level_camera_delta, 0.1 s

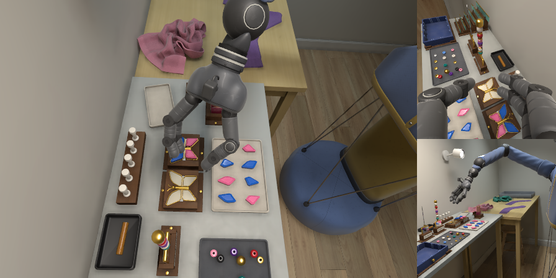R -4 443 214, -31 73 -61, -89 0 45, 45, tips 0 -34 177, 15 33 178, -15 33 178. Camera 637, 5 87 49, 100 -6 0

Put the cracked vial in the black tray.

done
